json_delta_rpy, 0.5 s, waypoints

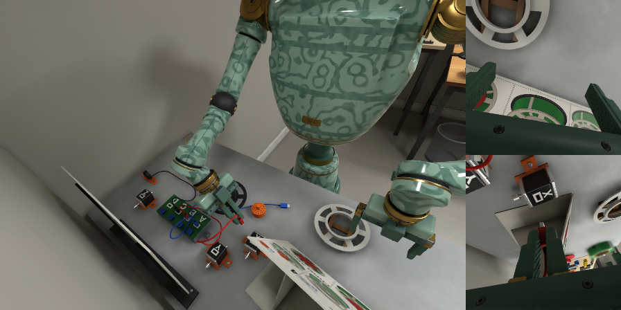R 492 -53 152, -4 58 -82, -99 10 11, 9. L 351 271 150, 1 0 -100, 0 100 0, 110. Base. Camera 714 188 697, -53 -51 -68, -59 79 -13

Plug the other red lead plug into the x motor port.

{"right": {"position": {"x": -0.5, "y": 26.6, "z": -54.8}, "rotation": {"roll": 0.0, "pitch": -6.8, "yaw": 4.8}, "grip": 0.00}, "left": {"position": {"x": -0.3, "y": -0.2, "z": 0.0}}, "base": {"forward": 0.2, "left": 0.2, "turn_left": 0.0}}
